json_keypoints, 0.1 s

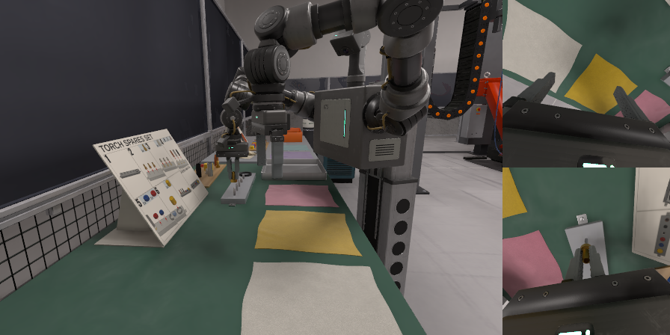R 524 -3 97, 0 1 -100, 95 -32 0, 13. L 504 384 216, 0 0 -100, 0 -100 0, 110. Base. Camera 667 945 349, -21 -95 -23, -97 22 -3
{"right": {"points": [524.2, -4.0, 216.9, 508.6, 2.2, 96.9, 539.8, -8.3, 96.8]}, "left": {"points": [504.1, 383.8, 336.2, 503.9, 318.7, 216.2, 504.1, 448.7, 216.2]}, "base": [0.0, 0.0, 0.000]}

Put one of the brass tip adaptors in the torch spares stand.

{"right": {"points": [524.5, -3.3, 202.7, 514.9, 0.3, 82.7, 533.9, -6.1, 82.6]}, "left": {"points": [503.8, 383.7, 336.3, 503.7, 318.6, 216.3, 503.9, 448.6, 216.3]}}
